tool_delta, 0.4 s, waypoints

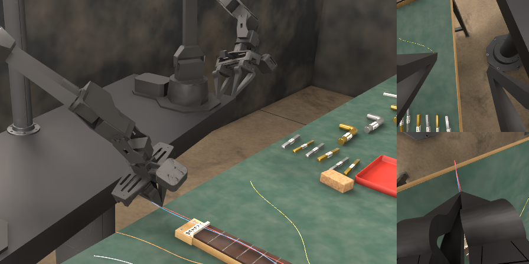R -45 603 988, 35 90 27, 56 -43 70, 0. L 101 479 1325, -23 80 -56, -50 40 77, 66. Camera 1490, 2 41 91, 100 -6 0

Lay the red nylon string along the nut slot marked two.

R501504512499500501500 L500500500500500500500
